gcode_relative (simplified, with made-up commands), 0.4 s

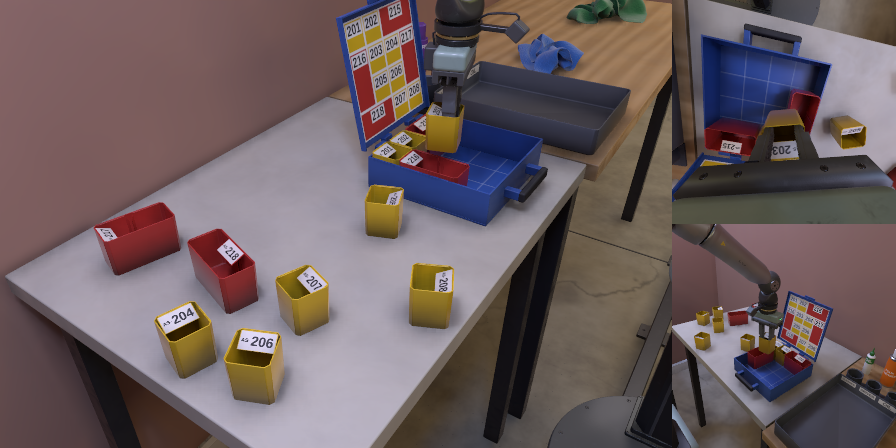R 84 -471 138, 0 0 -100, 96 28 0, 29. Camera 891 -95 540, -65 -50 -57, -59 81 -3

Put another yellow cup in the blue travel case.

G91 G1 X-18.6 Y-17.7 Z-8.7 A0.3 B-0.2 C-14.1 S32.2
